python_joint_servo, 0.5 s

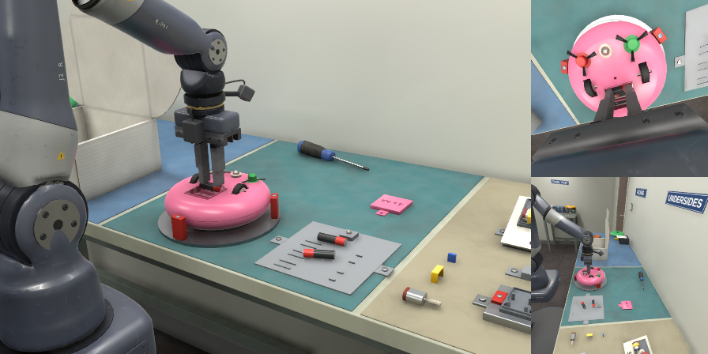R joints 1 15 106 0 58 -2, 402 -6 88, 1 1 -100, 0 -100 -1, 22. Torso joints 398. Base. Camera -317 -677 464, 74 57 -36, 59 -80 -5
arm.servo_j([0.024, 0.269, 1.845, 0.009, 1.020, -0.033])
arm.gripper.move(0.022)
torso.move(0.398)
base.move(0.000, 0.000, 0.000)

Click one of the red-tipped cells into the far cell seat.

arm.servo_j([0.026, 0.293, 1.861, 0.009, 0.979, -0.036])
